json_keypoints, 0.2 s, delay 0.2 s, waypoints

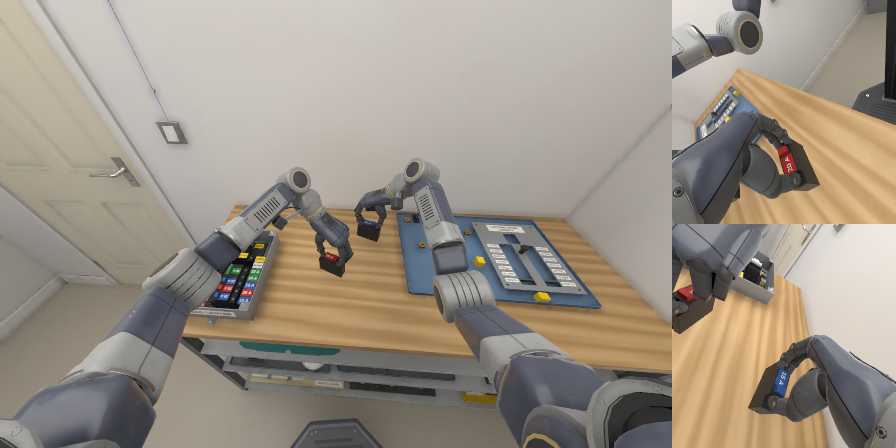R 654 -150 169, 0 1 -100, 50 86 1, 38, tips 15 19 125, 24 72 125, 6 72 125, -10 43 56, -22 42 51. L 521 -22 165, 0 0 -100, 51 86 0, 40, tips 15 -17 125, 24 -72 126, 6 -72 126, -10 -43 56, -22 -41 51. Base. Head -3 43. Camera 118 -16 672, 73 -3 -68, -5 -100 -1
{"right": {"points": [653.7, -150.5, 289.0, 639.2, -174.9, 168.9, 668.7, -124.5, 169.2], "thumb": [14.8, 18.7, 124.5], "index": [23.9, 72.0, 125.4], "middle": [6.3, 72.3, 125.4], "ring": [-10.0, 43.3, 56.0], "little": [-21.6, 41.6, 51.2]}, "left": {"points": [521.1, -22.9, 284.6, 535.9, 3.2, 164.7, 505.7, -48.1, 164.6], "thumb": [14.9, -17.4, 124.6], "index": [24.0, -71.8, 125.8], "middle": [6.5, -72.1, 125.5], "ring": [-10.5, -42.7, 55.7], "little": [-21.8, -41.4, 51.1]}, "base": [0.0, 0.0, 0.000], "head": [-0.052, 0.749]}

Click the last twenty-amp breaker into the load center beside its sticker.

{"right": {"points": [653.6, -137.6, 290.4, 643.1, -156.6, 170.4, 664.8, -119.2, 170.4], "thumb": [16.8, 44.8, 117.5], "index": [22.8, 59.0, 122.3], "middle": [6.0, 60.3, 121.4], "ring": [-10.1, 42.7, 57.0], "little": [-21.4, 40.9, 51.1]}, "left": {"points": [522.1, -11.7, 284.8, 533.0, 7.6, 164.8, 510.8, -30.4, 164.8], "thumb": [16.9, -42.3, 118.7], "index": [22.9, -59.7, 122.7], "middle": [5.5, -61.1, 121.5], "ring": [-9.8, -43.2, 56.1], "little": [-21.3, -41.4, 51.2]}, "base": [5.1, 80.8, 0.173]}
